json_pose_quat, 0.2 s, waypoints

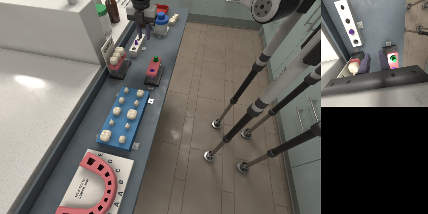R 681 109 996, 0 1 -100, -99 -16 0, 25. Base. Camera 378 669 1403, 21 -50 -84, -93 -37 -1
{"arm": {"position": [0.681, 0.109, 0.996], "rotation": [0.003, -0.760, 0.650, 0.003], "gripper": 0.025}, "base": [0.000, 0.000, 0.000]}

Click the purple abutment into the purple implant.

{"arm": {"position": [0.727, 0.078, 0.991], "rotation": [0.003, -0.760, 0.650, 0.002]}}
